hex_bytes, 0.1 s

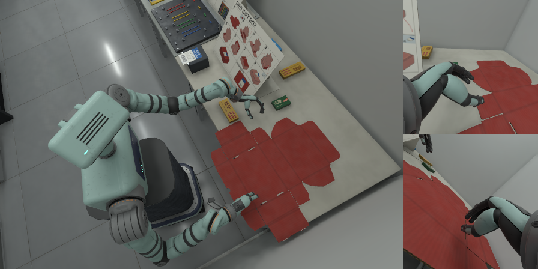R 100 957 111, 50 82 27, 73 -57 38, 14, tips 13 26 104, 18 52 106, 4 52 105. L 152 909 473, 35 60 -72, -86 -9 -50, 44, tips 12 -11 105, 18 -68 106, 3 -68 105. Base. Camera 1859, -10 92 39, 99 11 0

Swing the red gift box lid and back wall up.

8B77B57E779B8267B8D298008008008008008008008008008157DC8227DD92770674F800800800800800800800800800800800800
